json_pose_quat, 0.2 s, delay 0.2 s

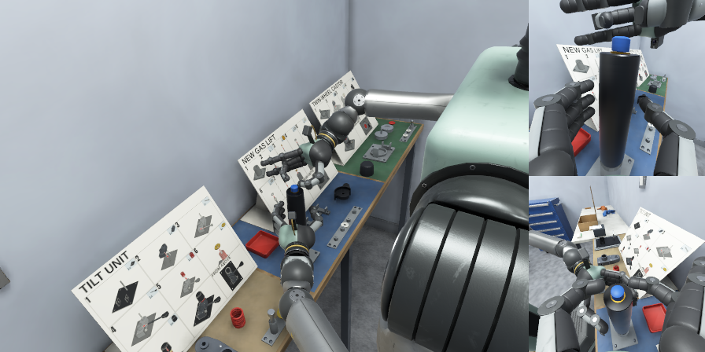R 509 -175 293, 15 93 -33, 99 -16 0, 30, tips 0 -25 128, 23 102 130, 0 23 131, -23 102 130. L 504 -179 196, 51 -86 0, -86 -51 -1, 66, tips 0 43 145, 23 -41 146, 0 -41 146, -23 -41 146. Base. Camera 71 464 828, 53 -65 -54, -81 -57 -12
{"right": {"position": [0.509, -0.175, 0.293], "rotation": [0.373, -0.621, -0.530, -0.441], "gripper": 0.030, "thumb": [0.000, -0.025, 0.128], "index": [0.023, 0.102, 0.130], "middle": [0.000, 0.023, 0.131], "ring": [-0.023, 0.102, 0.130]}, "left": {"position": [0.504, -0.179, 0.196], "rotation": [0.348, 0.613, -0.350, 0.617], "gripper": 0.066, "thumb": [0.000, 0.043, 0.145], "index": [0.023, -0.041, 0.146], "middle": [0.000, -0.041, 0.146], "ring": [-0.023, -0.041, 0.146]}, "base": [0.000, 0.000, 0.000]}

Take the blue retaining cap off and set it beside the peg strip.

{"right": {"thumb": [0.000, -0.025, 0.129], "index": [0.023, 0.102, 0.129], "middle": [0.000, 0.022, 0.130], "ring": [-0.023, 0.102, 0.129]}, "left": {"position": [0.504, -0.175, 0.196], "gripper": 0.061, "thumb": [0.000, 0.039, 0.145], "index": [0.023, -0.037, 0.146], "middle": [0.000, -0.037, 0.146], "ring": [-0.023, -0.037, 0.146]}}
